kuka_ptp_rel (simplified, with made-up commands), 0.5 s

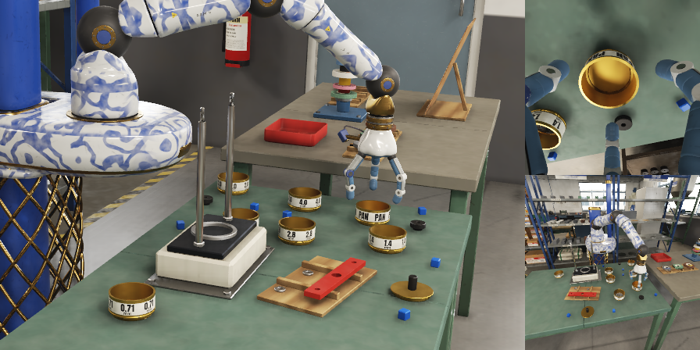R joints -26 68 1 61 -1 50 -14, 596 264 809, 0 0 -100, 76 65 0, 100, tips 0 -58 147, 50 29 147, -51 29 147. Torso joints 590. Base. Camera 903 -1625 1384, -28 92 -28, 95 30 4

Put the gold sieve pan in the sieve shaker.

PTP_REL {A1 0.53, A2 1.88, A3 0.03, A4 -0.83, A5 -0.08, A6 -1.05, A7 -0.48}
GRIP(90.6)
SET_thumb({thumb_x 0.0, thumb_y 4.9, thumb_z 0.0})
SET_index({index_x -4.3, index_y -2.1, index_z 0.0})
SET_middle({middle_x 4.3, middle_y -2.1, middle_z 0.0})
